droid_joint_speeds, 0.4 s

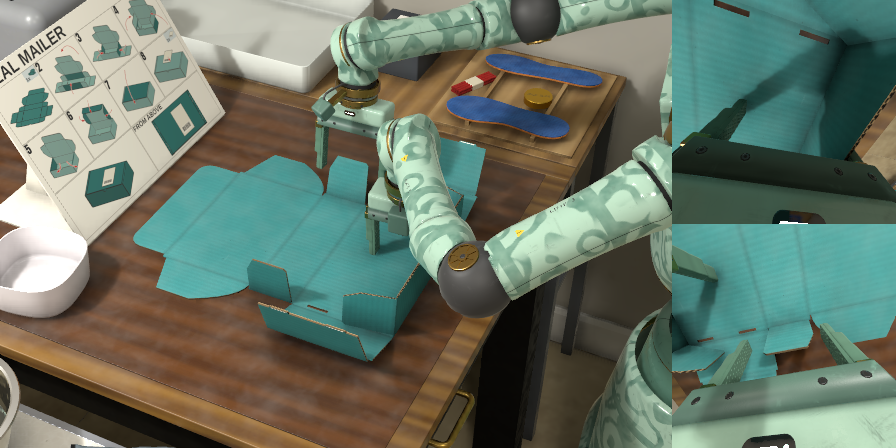R joints 82 -3 -64 47 95 -106 -7, 628 11 63, 2 14 -99, 99 -11 0, 96. L joints 71 33 -73 100 100 -110 4, 497 132 16, -1 -5 -100, -100 7 1, 99. Torso joints 212. Base. Camera 168 1358 1101, 26 -73 -63, -94 -33 -1

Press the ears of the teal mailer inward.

[-0.06, 0.15, -0.03, 0.42, 0.09, -0.16, 0.31, 0.18, 0.00, 0.00, 0.00, 0.00, 0.00, 0.00, 0.00, 0.09, 0.000, 0.000, 0.000, 0.000]
